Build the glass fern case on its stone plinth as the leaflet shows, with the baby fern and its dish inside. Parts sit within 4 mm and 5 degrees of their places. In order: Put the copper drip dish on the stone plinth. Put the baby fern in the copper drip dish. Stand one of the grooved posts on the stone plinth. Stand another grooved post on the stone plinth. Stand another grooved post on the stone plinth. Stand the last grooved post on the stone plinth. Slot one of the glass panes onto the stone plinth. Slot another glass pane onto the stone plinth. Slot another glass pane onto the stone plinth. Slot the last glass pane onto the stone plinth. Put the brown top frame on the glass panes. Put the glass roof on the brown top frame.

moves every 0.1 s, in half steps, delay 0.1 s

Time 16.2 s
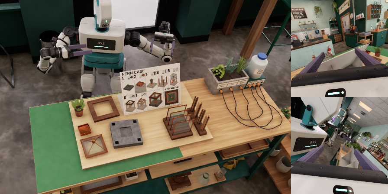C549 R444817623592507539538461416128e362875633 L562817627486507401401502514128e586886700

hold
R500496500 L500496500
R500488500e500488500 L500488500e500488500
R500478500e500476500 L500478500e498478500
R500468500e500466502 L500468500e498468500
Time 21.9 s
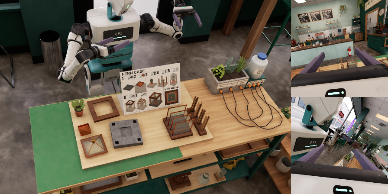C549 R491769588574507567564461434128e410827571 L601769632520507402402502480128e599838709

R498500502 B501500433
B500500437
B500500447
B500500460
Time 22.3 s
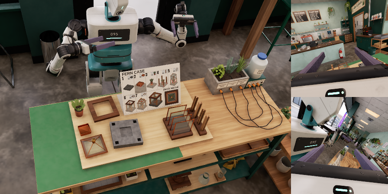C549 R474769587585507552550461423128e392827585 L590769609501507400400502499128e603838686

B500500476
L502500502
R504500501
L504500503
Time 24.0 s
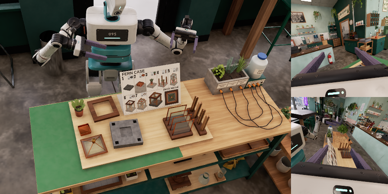C549 R476780567594534501502497400094e374815593 L585777586476501403403500524128e598846678

R503536450518544523500 L488520427497518504500
R501538449517544521500 L488520421497518504500
R498542451517544521500 L486518418498518502500
R496544453517546521500 L484516418500518502500
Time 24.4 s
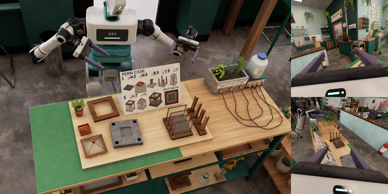C549 R476788556583551477469508405094e372808593 L583781569463499407407498537128e600844673

R493546456517546519500 L482512416502516500500
R493548458515546517500 L482510418504514501500
R491550458515544517500 L482510420504514499500
R491550460514544515500 L483506424507512497500
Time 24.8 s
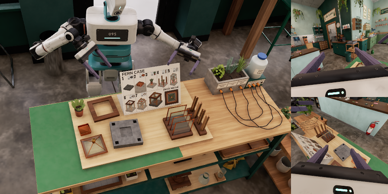C549 R475799547564565458438512423094e375802591 L579784551452501412412497548128e606835664

R488552461514546515500 L484504428511510496500
R488556465512548514500 L487500437516506493500
R486558465512548512500 L489498445518502491500
R485558467510546510500 L490498454522500488500
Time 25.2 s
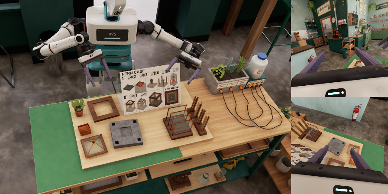C549 R472811539540575447414510450094e382799586 L576785536447512416415496553128e609822653

R485560467510548510500 L491500460525498486500
R483564469508548510500 L492500466525496486500
R483566471506548509500 L493504472525494484500
R481568470507550507500 L492508474525492484500
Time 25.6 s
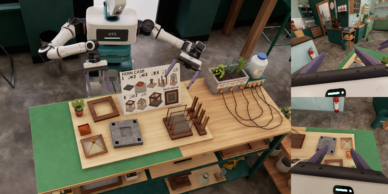C549 R469824532514580442401506485094e391800582 L574785528451533419414495550128e607813639

R481570472505550507500 L492512474523492484500
R480572474503550507500 L490514474521492485500
R478574474501552506500e549502488 L490514476519492487500
R476576475501552506500e546490490 L490516476516494489500
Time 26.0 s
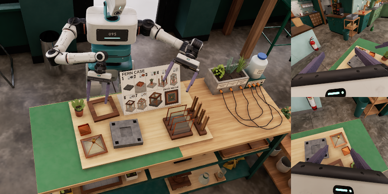C549 R464840526487582444403501524094e402802580 L572788523461551424410497544128e603806628

R476576477499552506500e546492492 L490518478514494488500
R475580481497552508500e554504493 L491518480512494490500
R473580483495552507500e556516496 L493514484509496494500
R470582487493552505500 L495506491505498497500
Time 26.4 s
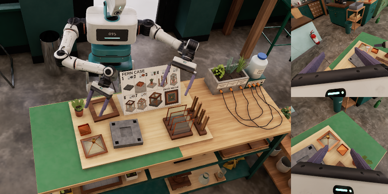C549 R458858521462580453420497560094e413803578 L570792518467561428409499541128e599802622

R470582489493552505500
R469580493493550507500
R470576495491546506500
R474564497491536505500
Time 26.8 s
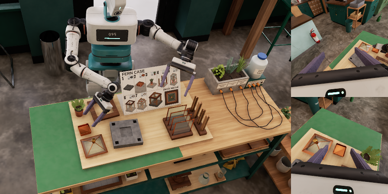C549 R452875519443575467448498585094e427813580 L570792518468561428408500540128e598802621

R480546500493526503500
R490526500496516501500
R498510500
hold
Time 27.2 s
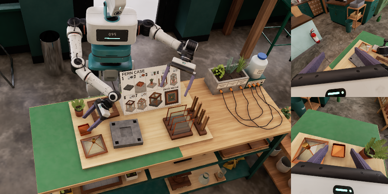C549 R449882519437573473460500592094e432817581 L570792518468561428408500540128e598802621

hold
R498500500500500500500
hold
R500500500
hold
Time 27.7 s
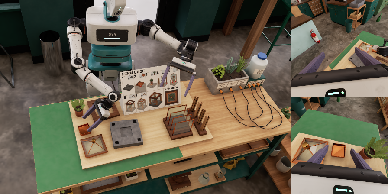C549 R449882519438573473460500592094e432817581 L570792518468561428409500540128e598802621

hold
R495514495
R489528492
R485536491
R485536493
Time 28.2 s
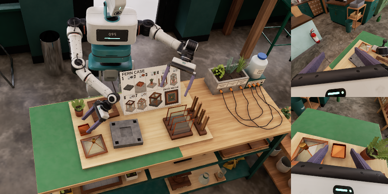C549 R447887518437573473460500592094e432819582 L570792518468561428409500540128e598802621

R485532495
R489526494
R492514497
R498506498
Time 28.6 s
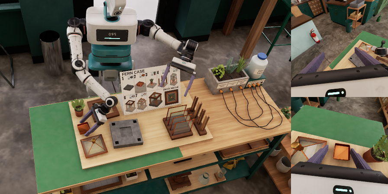C549 R444892517437573473460500592094e432822583 L570792518468561428409500540128e598802621

hold
hold
R502500500500500500470
hold
hold
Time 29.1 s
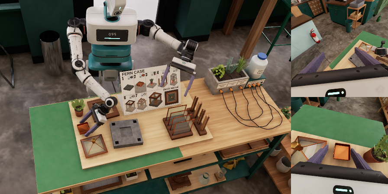C549 R444892517437573473460500592094e432822583 L570792518468561428409500540128e598802621

hold
hold
hold
hold
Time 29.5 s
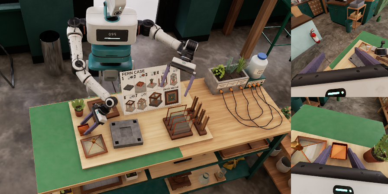C549 R444892517437573473460500592069e432822583 L570792518468561428409500540128e598802621

R498500500500500500493
hold
R500500500500500500504
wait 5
R504468501500498500500
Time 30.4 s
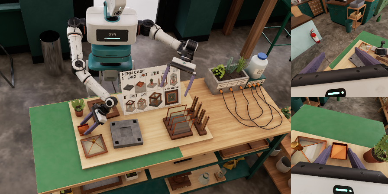C549 R444892517438573473460500592069e432822583 L570792518468561428409500540128e598802621

R510440500500494500500
R527438495500482500500
R548454494500470500500
R560468492500464502500
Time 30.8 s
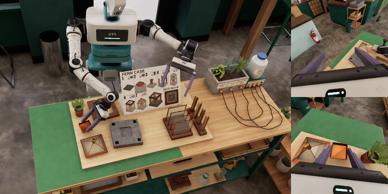C549 R450881516442573465448500586069e428816580 L570792518468561428409500540128e598802621

R564480493500462500500
R566484493500462500500
R562484493500464500500 L500500500
R564484493500462500500
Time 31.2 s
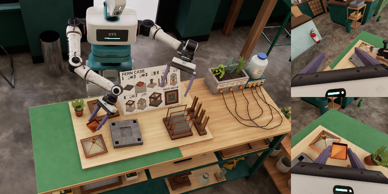C549 R464877514454573450426500568069e429813580 L570792518468561428409500540128e598802621

R566484495500462498500
R564484495500462498500
R564484495500462500500
R564484495500462500500
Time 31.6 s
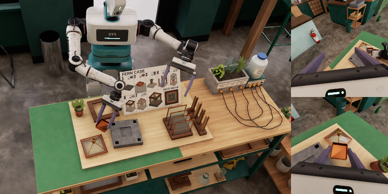C549 R478873513470573439410500544069e429810580 L570792518468561428409500540128e598802621

R565484497500462500500
R565484497500462500500
R567484498500462500500
R567482498500462498500
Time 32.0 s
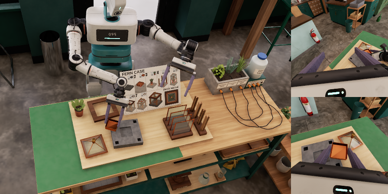C549 R493870513488573433401499517069e430808579 L570792518468561428409500540128e598802621

R567484498500462498500
R565490499500462500500
R563502499500464500500
R553534499500470498500
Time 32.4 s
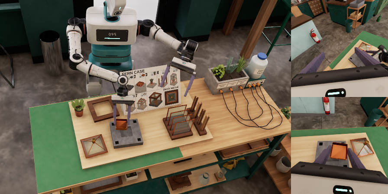C549 R507868512507573433401500488069e431807580 L570792518468561428409500540128e598802621

R538568501500478498500
R518572501498488500500
R506554501
R502530502
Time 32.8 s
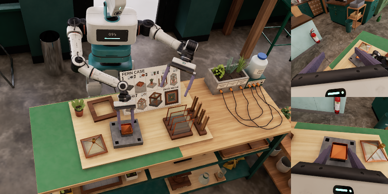C549 R512881513515573433402500478069e433815581 L570792518468561428408500540128e598802621

R500514500
R500506500
hold
hold
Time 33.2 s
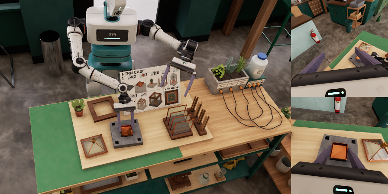C549 R512883513515573433402500478069e433816581 L570792518468561428409500540128e598802621

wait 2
R498500500
R498500502
R497504504
R500506502
R500506500
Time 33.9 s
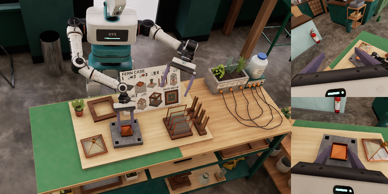C549 R512884513515573433402500478069e433816581 L570792518468561428409500540128e598802621

R500506500
R500508502
R500510502
R500510500
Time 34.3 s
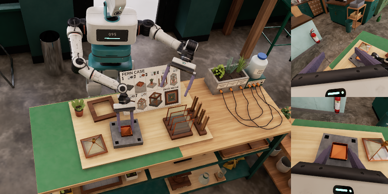C549 R512885513515573433402500478069e433817582 L570792518468561428409500540128e598802621

R500506500
R500502500
hold
hold
R500504500500500500517
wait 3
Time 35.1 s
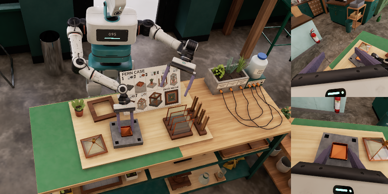C549 R512886513515573433402500478069e433818582 L570792518468561428409500540128e598802621

hold
hold
R500498500
hold
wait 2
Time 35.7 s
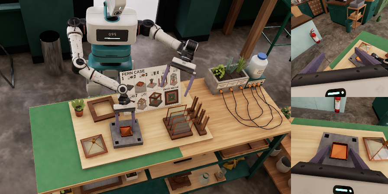C549 R512887513515573433402500478086e433818582 L570792518468561428409500540128e598802621

R498470514
R494440523500500500514
R496418513
R495408495e483446491
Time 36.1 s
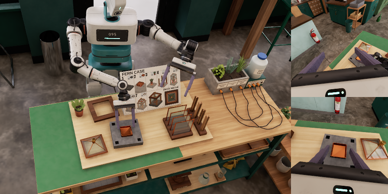C549 R511876516515573433402500478086e430812580 L570792518468561428409500540128e598802621

R486404473500494500500e477442490
R473410459498488500500
R453418467498480500500
R436422485496474499500
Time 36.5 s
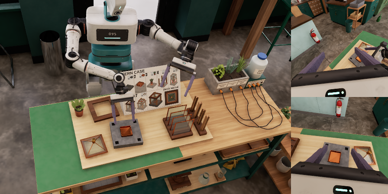C549 R505856510521572434405500470100e420801578 L570792518468561428409500540128e599802621

R423428499494470497500
R418436506494468497500
R413444509494466497500
R412452515494464497500
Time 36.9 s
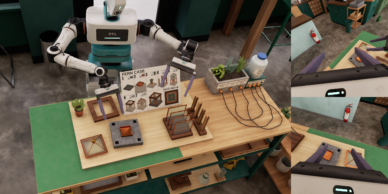C549 R488842510538569438415500448100e393796582 L570792518468561428409500540128e599802621

R409460519497464495500
R407468522497464495500e394496561
R404480528495462495500
R405492532497462495500
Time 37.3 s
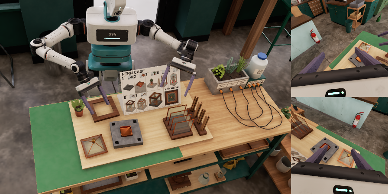C549 R467835515556565448432500427100e369796595 L570792518468561428409500540128e598803621

R406504536497462495500
R408518541497462495500
R409530545497464493500
R412540548497464493500
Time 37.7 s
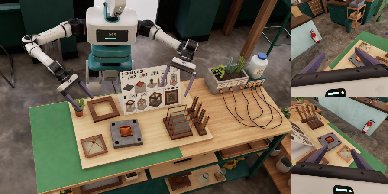C549 R447837524570561464454500411100e355803609 L570792518468561428409500540128e598803621

R418548551497466495500
R424556552499468496500e477512541
R430564553499470496500e485512530
R432568553499472496500
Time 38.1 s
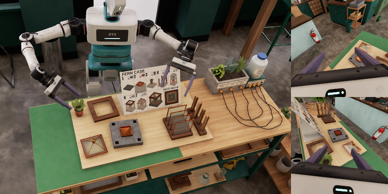C549 R430849535580557481476500403100e349807618 L570792518468561428409500540128e598802621

R436574552499474496500
R440576550499474496500
R455580549501476496500
R474580542500480498500
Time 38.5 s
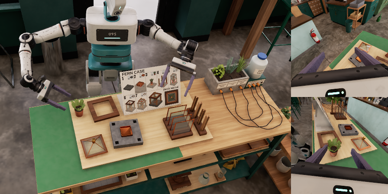C549 R417865546584554496495500400100e349812621 L570792518468561428409500540128e599802621

R501564527500488500500
R522542512
R524520504
R512510500
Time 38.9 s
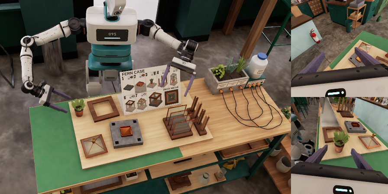C549 R419875550584554500500500400100e350816620 L570792518468561428409500540128e599802621

R502504498500500500500
hold
hold
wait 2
R518510499
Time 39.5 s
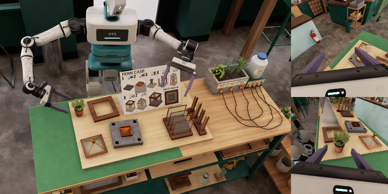C549 R420876550584554500500500400100e350816620 L570792518468561428409500540128e599802621

R536522500
R546530502
R547530500
R545530500
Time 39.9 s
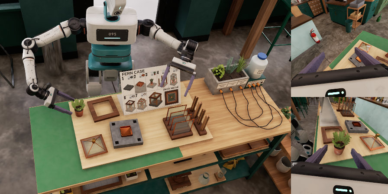C549 R427881550584554500500500400100e353819617 L570792518468561428409500540128e599802621

R543528499
R538524501e513510484
R532520502e511506486
R520512500
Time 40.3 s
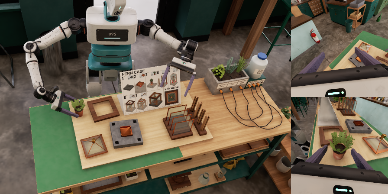C549 R436886550584554500500500400100e355822614 L570792518468561428409500540128e599802621

R506504499
hold
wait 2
R500500500500500500460
R500500500500500500460
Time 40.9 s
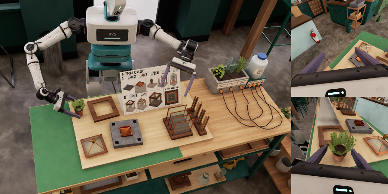C549 R438887550584554500500500400100e356822614 L570792518468561428409500540128e599802621

R500500500500500500460
hold
R500500500500500500463
hold
hold
